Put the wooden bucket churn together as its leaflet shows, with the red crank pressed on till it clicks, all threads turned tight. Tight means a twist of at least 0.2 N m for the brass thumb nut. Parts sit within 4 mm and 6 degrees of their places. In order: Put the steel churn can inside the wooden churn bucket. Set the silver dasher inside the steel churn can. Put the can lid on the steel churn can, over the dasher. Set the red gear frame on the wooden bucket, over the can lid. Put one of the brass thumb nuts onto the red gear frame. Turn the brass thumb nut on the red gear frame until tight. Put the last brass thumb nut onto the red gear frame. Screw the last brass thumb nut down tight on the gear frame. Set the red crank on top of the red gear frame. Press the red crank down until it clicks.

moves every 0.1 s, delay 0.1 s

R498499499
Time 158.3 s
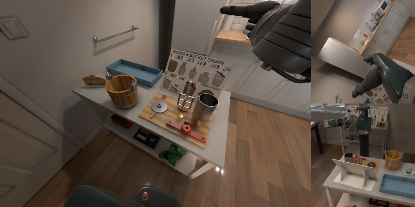C547 R559508342471498596595512529096t515488623i521606624m504606625r487607622l472604602e613533251

Rt500499499i500502499
Rt500492497i500509496m500505498r500503499
Rt498484492i500519489m500514492r500510495l499505497
Rt499481488i500522484m500516489r500514491l499510493
Rt502483487i500517487m500515488r500520485l498517485
Rt502490491i500511490m500512490r500514488l499513488
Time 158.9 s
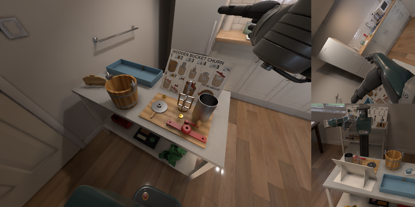C547 R559508342471498596595512529096t514470614i521624614m504620617r487618615l471611598e613533251

Rt500495495i500504495m500508493r500510492
Rt498499498l500504495
Rt498500499l499504495
Rt500500499l499504495 B500502499
B500507496
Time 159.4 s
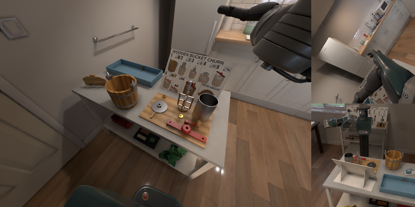C547 R559508342471498596595512529096t514464607i521629607m504630608r487631605l471621588e613533251

Rl499503496 B499515492
B499523488
B499531485
B499538482
B499544478
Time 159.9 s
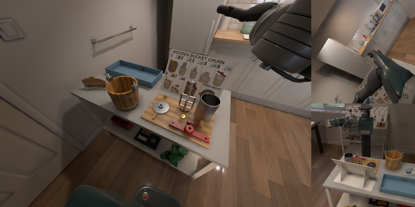C547 R558508342471498596595512529096t515464606i521629607m504630608r487631605l470623586e610533251

B499549475
R499500499 B499554472
B498559470
B498564468
B499567467
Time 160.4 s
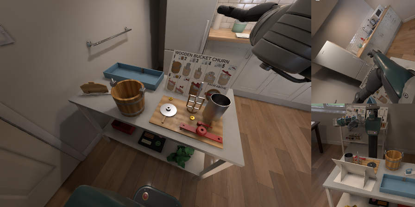C547 R558508342471498596595513529096t515464606i521629607m504630608r487631605l470623586e610533251

B499569465
B499571464
B499572463
B499573464
B499572464
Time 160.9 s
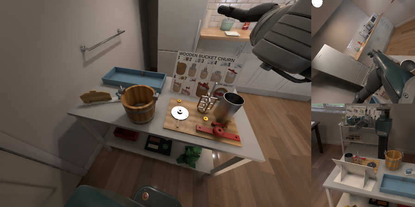C547 R559508342471498596595512529096t515464606i521629607m504630608r487631605l470623586e610533251

B499570464
B499568465
B499565467
B499561469
B499557471
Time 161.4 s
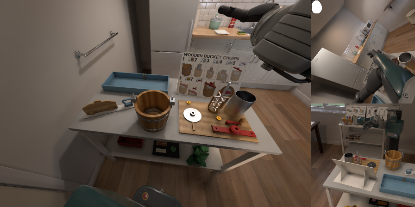C547 R559508342471498596595512529096t515464606i521629607m504630608r487631605l470623586e611533250

B499552474
B499546477
B499540480
B499533483
B499526487
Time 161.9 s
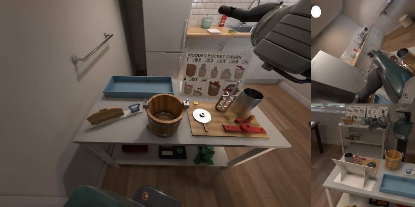C547 R559508342471498596595512528096t515464606i521629607m504630608r487631605l470623586e613533250

B499519490
B499512494
hold
hold
hold
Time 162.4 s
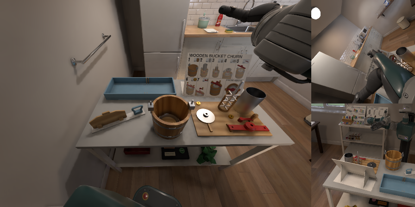C547 R559508342471498596595512528096t515464606i521629607m504630608r487631605l470623586e614533250

hold
hold
hold
R498500500
R498502501499499502500
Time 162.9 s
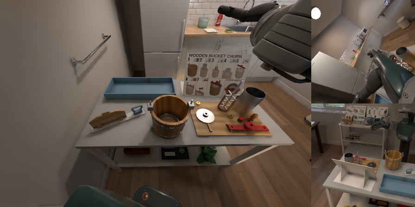C547 R559508342471498596595512529096t515464606i521629607m504630608r487631605l470623586e613533251

R496505503497497503500
R493507505496495505500
R492510507495494507500e501502499
R490512508494493508500e501502499
R488513508493492510500e501502499
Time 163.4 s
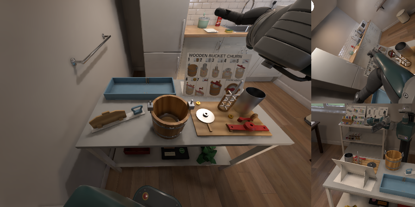C547 R556512345464502593591523535096t515464606i521629607m504630608r487631605l470623586e613534251

R485514509491490513500e501505501
R483515509491489515500e501505501
R482514508491488517500e501505500
R480512507490488520500e501504500
R479509506490488524500e501506501
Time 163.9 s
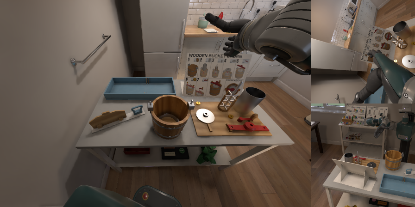C547 R547520350446503584572553545096t515464606i521629607m504630608r487631605l470623586e613536252

R477506505490487526500e500507503
R478501504490487529500e501508502
R480494504490488532500e501506501
R483488504491489535500e501507501
R487482505492491538500e501508501
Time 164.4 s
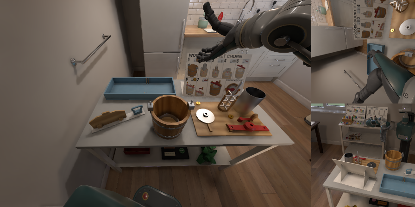C547 R537520352432486572529585544096t515464606i521629607m504630608r487631605l470623586e613539253

R493475507492492540500e501510502
R501470509492494543500e500509503
R511466512492496545500e500509503
R523465516492498546500e500510503
R534465520492501547500e500510503
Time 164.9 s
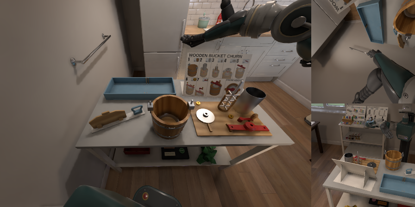C547 R537505357449448568454584530096t515464606i521629607m504630608r487631605l470623586e613542255

R545469523492503549500e500511503
R555476525492506549500e500512503
R565485526491508549500e500513503
R571495526491509549500e500513502
R576507526490511549500e499512504
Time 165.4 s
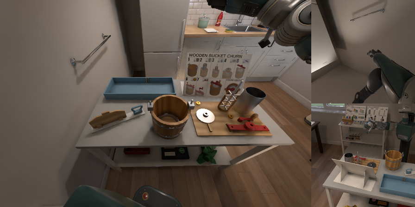C547 R570490371517442580405511528096t515464606i521629607m504630608r487631605l470623586e613547256

R577520524489513548500e499512503
R576532520487514547500e499511503
R573542516487515545500e499510502
R568551511486516543500
R560557506485516542500
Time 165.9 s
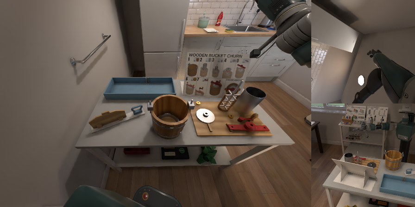C547 R614508383566499575437444554096t515464606i521629607m504630608r487631605l470623586e612551258

R552560500485516540500
R543562495484517538500
R535561490484516535500
R526557486485515533500
R518552483485514530500
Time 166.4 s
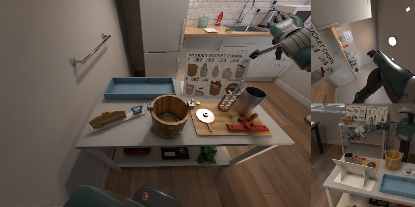C547 R639544380560565546502441581096t515464606i521629607m504630608r487631605l470623586e611553259

R510547482485513528500
R505540481486513526500
R501534481487511523500
R498528482488509520500
R495524483490509518500
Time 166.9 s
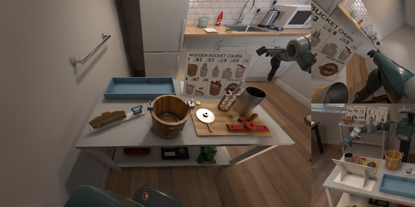C547 R643566370530594518541471587096t515464606i521629607m504630608r487631605l470623586e610554262

R494518484491508516500
R494514486492506513500
R494510489494504510500
R494507491495503508500
R496503493497502505500
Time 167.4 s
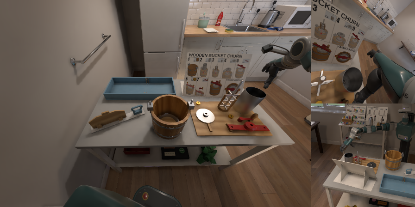C547 R639577362502600499556499583096t515464606i521629607m504630608r487631605l470623586e608555264

R497501496498501503500
hold
R498499499500500500500
hold
R499499499
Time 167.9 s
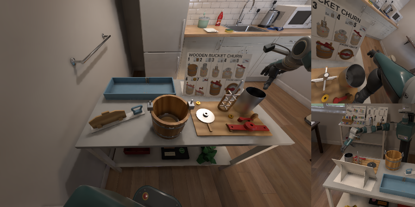C547 R638578360498600497557504582096t515464606i521629607m504630608r487631605l470623586e608555264

hold
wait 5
R498499498
R497498498
hold
hold
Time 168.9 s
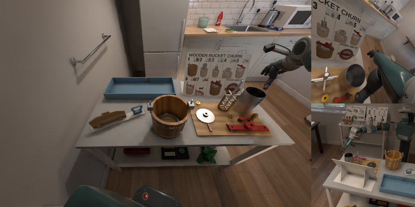C547 R638578360498600497557504582096t515464606i521629607m504630608r487631605l470623586e608555264

hold
R502514502t500503503i500497503m500497503r500495504l501496504
R505528504t500509508i500491508m500491508r500490508l502495506
R505535503t500509508i500498501m500499500r500495504l501499502
R502533502t501514508i500493504m500496501r500496503l500500499
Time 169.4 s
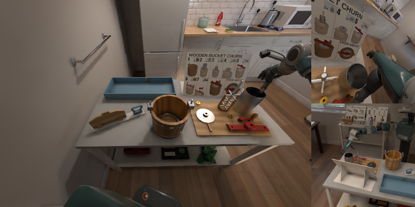C547 R640588362498600497557504582096t515471613i521624612m504625613r487623611l471618591e608559265

R500529500t500499500i500496503m500497503r500496503l500498502
R499522499t500498499i500498503m500497504
R499512499t500497498i500498502m500497503
Rt500501501i500498502m500496503
Rt500504502i500497502m500498501
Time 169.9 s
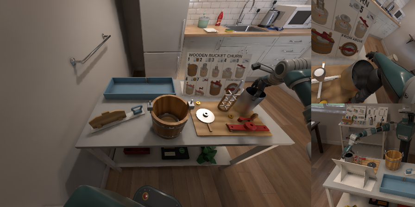C547 R640598362498600497557504582096t515474615i521620615m504621616r488620614l472616593e608564264

R498498499t500518507i500488505m500493503
Rt500501500i500499500m500499501
Rt500506502i500497501m500498500
Rt500491496i500506498m500502500
hold
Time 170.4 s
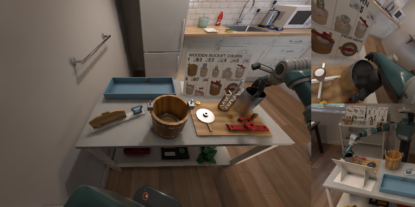C547 R640598362498600497557504582096t515481618i521615617m504618617r488620614l472616593e608564264

Rt500496499i500501500m500500501r500497502l500497503
Rt500506504i500493504m500493505r500491506l500492507
Rt500511507i500488508m500488508r500488507l500489508
Rt500510506i500489507m500488507r500488505l501489507
Rt500507503i500489505m500487503r500487503l501491506
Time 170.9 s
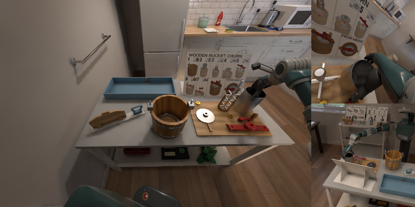C547 R640598362498600497557504582096t515485622i521609623m504608625r488608621l472605601e608564264

Rt500502501i500488503m500487501r500489501l500493504
Ri500495502m500488500r500488500
Ri500503499m500488500r500488500l500496502
Rt501506502i500502499m500501500r500499500
Rt501522506i500493502m500497500
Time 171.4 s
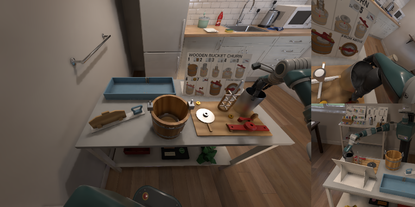C547 R640598362498600497557504582096t515483621i521602625m504597625r487593622l472597606e608564264

Rt501540506i499483503m500492500
Rt501552503i499476503m500486499r500497500
Rm500484499r500494500
Rt500548502m501482499
R499498500501500499500r500497500
R499485500r500499500
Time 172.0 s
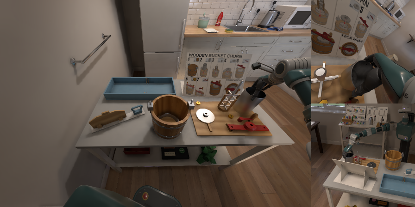C547 R640597362497600496557504582095t515488623i521599626m504598625r487594621l472596606e608564264

R499468500501499499500
R498452499501497500500t499547502r501497501
R498444498501497500500t499544502m501480499r501493501
R498442499500497499500i499481503r501492501e491467511
R498443500500496499500e488464514
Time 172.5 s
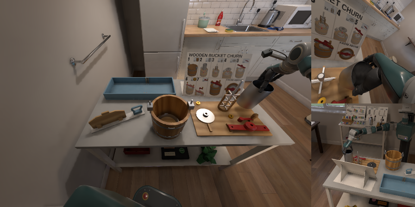C547 R640580362498600497555503583092t515491624i521597626m504599625r487596622l472596606e607556266

R498443500500496500500e483462516
R497444499500497500500t498544502m501482499
R494444498500497499500
R489445496500496499500
R479449493500496499500
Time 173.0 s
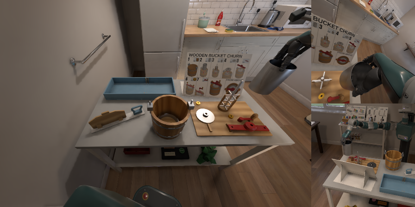C547 R639548362498600497549504587093t514490624i521597627m504598626r487594622l472596606e596532274

R469456491500497499500
R460466489500497500500
R453476486500496500500
R448487485500496500500e515510488
R446495485500497500500e513510490
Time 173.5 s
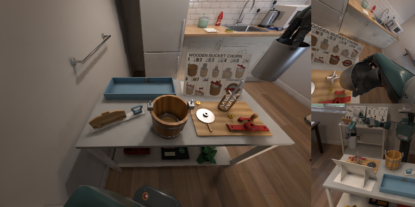C547 R623530358499600497543503590093t514490624i522597627m504598626r487594622l472596606e598529271

R445499486499496501500
R445499486499496501500
R445500486499496501500
R445500485500496501500
R445499485500496501500t500543502i498482502r502494500e499498501
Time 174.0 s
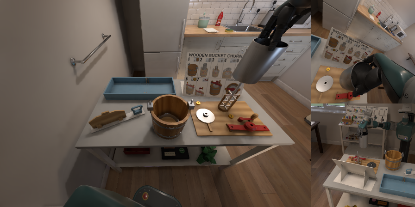C547 R592529350500600497536503593093t514490623i522597627m504598626r487594622l472596606e602534269

R445499486499497500500e498486496
R445499485499497500500e497478493
R446500485499496501500e495482496
R446500486500496501500e492483500
R446500486500496501500e489483503
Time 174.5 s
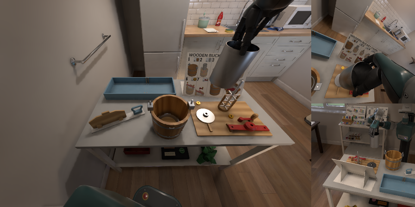C547 R564529342500600497530503595092t514490624i521596627m504598626r487595622l472596606e600525267

R446499486500496500500e487485506
R446500486500497500500e484482506
R447504486500497500500e484484507
R449510486499496501500e484492511
R454520487499496501500e487501513
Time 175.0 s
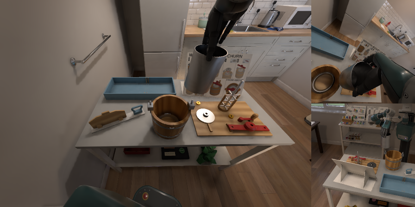C547 R535531335500600497524503597092t514490624i521596627m504598626r487595622l472596606e591517271

R461528489500497500500
R472532492500497500500
R483533495500497500500
R491529497t500542502i498483502m500481499
R495522498
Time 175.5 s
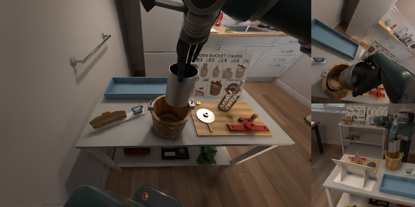C547 R521545331500600497518503598092t514490624i521596627m504598626r487595622l472596606e589521276

R497512499
hold
hold
hold
hold
R490509501498499499500t500541503i498484502r501494501
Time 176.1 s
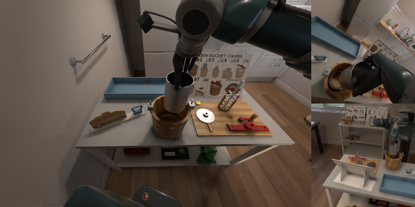C547 R520552331500600497518503598092t514490623i521596627m503598626r487595622l472596606e590524277

R483521503497499497500
R485534503497500497500e491510512
R493541501t499541503r502493501e502516506
R499544499e507522504
R500543498e506523504
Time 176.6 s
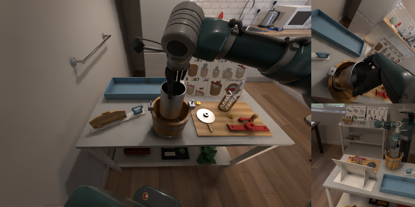C547 R515565332503600493518507598092t515490624i520597627m503597626r487594622l472596606e587528282

R499538498e505520503
R498532499e503517503
R498525499e503514502
R498520499t498540503i499484502m501482500r502494500e502512502
R499511499e501507501
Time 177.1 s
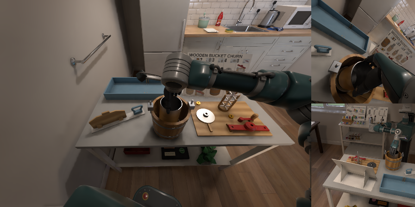C547 R515586332502600493518506598092t514489623i520596627m503597626r487594622l472596606e589540284

Re501502500
hold
hold
hold
R499499500
R499500500500500498500
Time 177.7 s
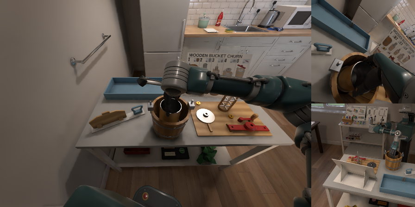C547 R515588332502600493518506598092t514489623i521596627m504598626r487594622l472596606e589540284

R499501500
R498502499
R499504499
R499504499
R499504499
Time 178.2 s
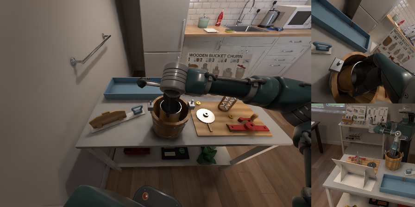C547 R515590332504600493518506598092t514489623i521596627m504598626r487594622l472596606e588541284

R498504499
R498504499
R499504499
R499504499
R499505500
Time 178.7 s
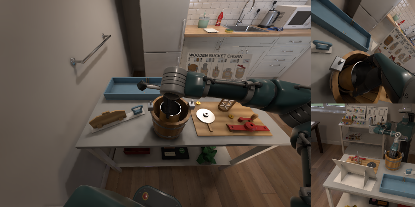C547 R515593332504600493518506598093t514489623i521596627m504597626r487594622l472596606e588542285

R499507500
R499499500
hold
Rt500540503i499485502m501481499r501493501
hold
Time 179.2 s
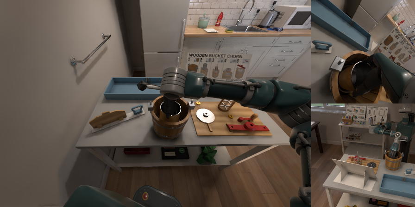C547 R515593332504600493518506598093t514489623i521596627m504597626r487594622l472596606e588542285

hold
hold
R499500499t499526504i499490501m501488500r501496500
Rt500506501i500498500m500497500r500499500
R499500499500500500500t500499500i500501500m500501500r500501500l500501500
Rt500499499i500502500m500501500r500502500l500502499
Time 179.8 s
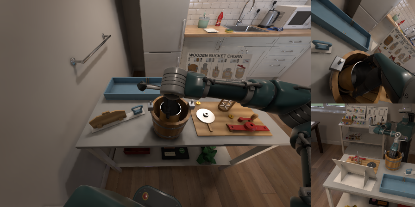C547 R515593332504600493518506598094t514488623i521596627m504598626r487594622l472597606e588542285

Rt499499499i500502500m500502500r500503500l500502499
Rt500498498i500502499m500503500r500503500l500503499
Rt500493495i500511495m500510498r500510499l500507496
Rt500490494i500517492m500514495r500517495l500508495
Rt500493496i500521489l500508495
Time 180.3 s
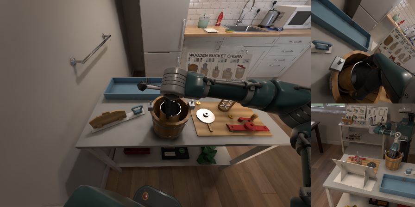C547 R515593332504600493518506598096t514480618i521605624m504608624r487606621l472602603e588543285

Rt501498499i500513493l500510493
Rt500502502i500502498r501503498
Rt498503502i500497501m500501499
R499496500
R499486500t502500500
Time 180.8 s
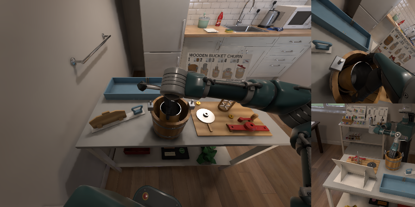C547 R515592332504600493518506598096t513480619i521614619m504614621r488614617l472612596e588542285

R499477499t502499499
R498474499
R499475500
R499479500l500500501
R499484500
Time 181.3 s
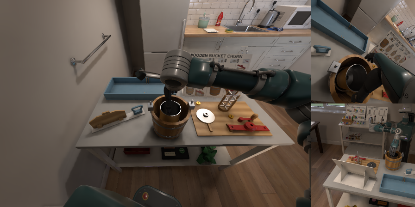C547 R516580332504600493518506598096t515479618i521614619m504614620r488615617l472612596e588536284

R498492499
R498497499
hold
hold
R500491499505500499500t500503502i500497502m500497502r500497502l500497503
R503481499510500498500t500509505i500491505m500491505r500491505l500492506e505487492
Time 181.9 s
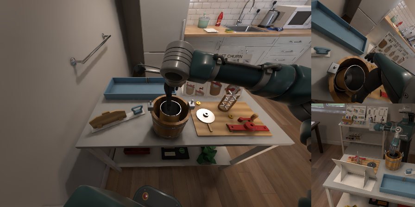C547 R515578332504600493518506598096t515479618i521614619m504614620r488615617l472612597e587535284

R509476500514501498500t500511506i500489506m500489505r500489504l500491506
R516476502516501497500t500511505i500488504m500488503r500488503l500490506
R523480505517501497500t500509503i500489502m500489501r500490501l500491505
R527486507517500497500t500509501i500491501m500488500r500488500l500490505
R529491507517500497500t500511500i500489500m500489500r500488500l500490504
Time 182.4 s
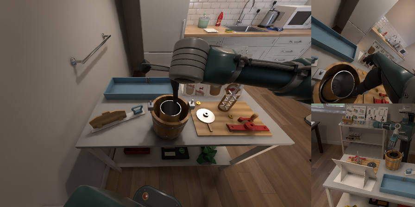C547 R524566335509597522519477595089t515493625i521597626m504598626r488599622l472597606e596530274

R530495507518501497500t500510500i500489500m500489500r500489500l500490502
R531498507518501498500t500510500i500490500m500488500r500488500l500489501
R531500508517500498500t500511500i500489500m500488500r500488500l500488500e525515473
R536501510514500498500t500510500i500489500m500488500r500488500l500490500e526517469
R541501512511500499500t500509500i500489500m500495500r500495500l500495500e524518466
